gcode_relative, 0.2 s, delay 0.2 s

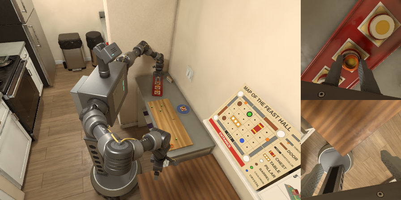R 458 -348 261, 0 0 -100, 0 -100 0, 110. L 296 747 42, 0 0 -100, 81 58 0, 30. Base. Camera 461 -805 1217, -11 72 -69, 98 19 4

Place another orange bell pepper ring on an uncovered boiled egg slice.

T2 G91 G1 X0.0 Y0.0 Z0.0 A0.0 B0.0 C0.0 S41.5
